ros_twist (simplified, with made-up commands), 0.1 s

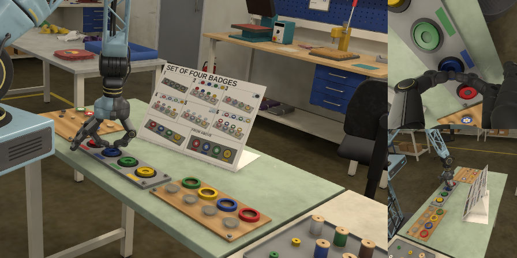R 613 79 28, 0 0 -100, -61 80 0, 12, tips 0 -20 158, 30 116 164, 0 15 160, -30 115 164. Camera -483 -787 615, 83 43 -34, 49 -87 9

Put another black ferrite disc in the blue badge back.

twist: {linear: {x: 0.003, y: -0.015, z: -0.021}, angular: {x: 0.00, y: 0.00, z: 0.00}}
gripper: {position: 0.009}
thumb: {thumb_x: 0.000, thumb_y: 0.000, thumb_z: 0.000}
index: {index_x: 0.000, index_y: 0.000, index_z: 0.000}
middle: {middle_x: 0.000, middle_y: 0.000, middle_z: 0.000}
ring: {ring_x: 0.000, ring_y: 0.000, ring_z: 0.000}
